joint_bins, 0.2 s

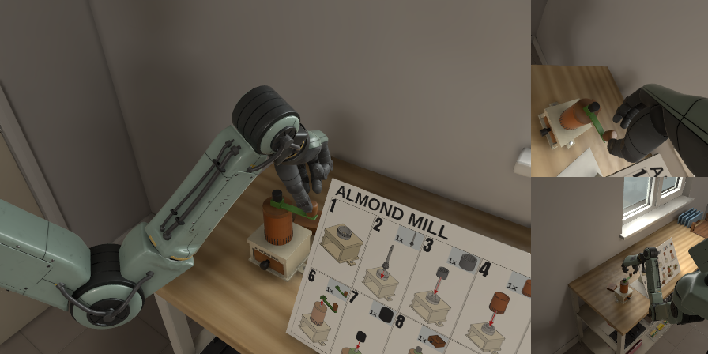R joints 42 29 108 26 -104 -51, 573 -333 206, 8 -24 -97, 95 30 0, 32, tips 20 31 148, 30 82 150, 8 82 150, -13 49 80. Torso joints 672. Camera 24 -589 727, 66 42 -62, 49 -87 -6

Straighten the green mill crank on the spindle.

129 125 124 128 134 124 56 128 132 128 128 124 128 128 124 128 128 128 128 128
